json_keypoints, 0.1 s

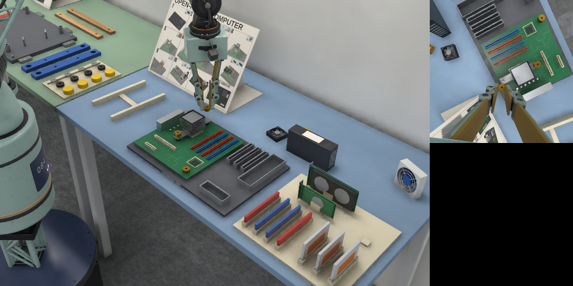R 665 120 876, 1 0 -100, -98 -19 -1, 19. Base. Camera 700 -1223 1744, 0 79 -61, 100 1 1
{"arm": {"points": [663.6, 120.0, 995.6, 684.6, 123.6, 875.9, 646.0, 116.2, 875.4]}, "base": [0.0, 0.0, 0.000]}

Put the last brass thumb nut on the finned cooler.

{"arm": {"points": [663.8, 120.0, 989.8, 672.9, 121.8, 869.8, 653.3, 117.8, 869.9]}, "base": [0.0, -0.1, 0.000]}
